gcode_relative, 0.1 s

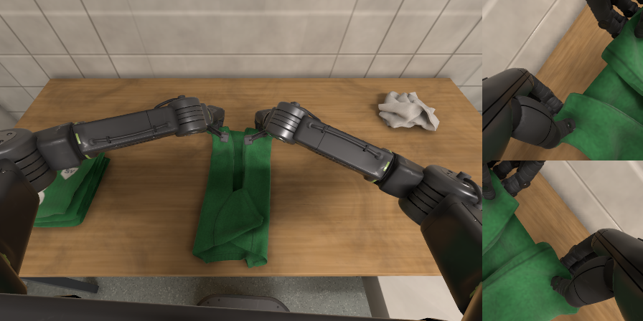R 570 -30 904, 12 1 -99, 96 27 12, 0, tips 15 40 101, 18 54 106, 4 52 105, -10 46 102, -24 47 92. L 576 97 903, 12 1 -99, -95 28 -12, 1, tips 14 -37 102, 13 -52 106, 4 -49 105, -11 -45 103, -23 -45 92. Base. Head 3 55. Camera 126 4 1410, 57 3 -82, 5 -100 0

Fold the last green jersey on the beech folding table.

T1 G91 G1 X-7.0 Y0.3 Z6.5 A0.1 B-0.5 C0.0 S0.0
T2 G91 G1 X-6.5 Y0.0 Z6.2 A0.0 B-0.5 C0.0 S0.0
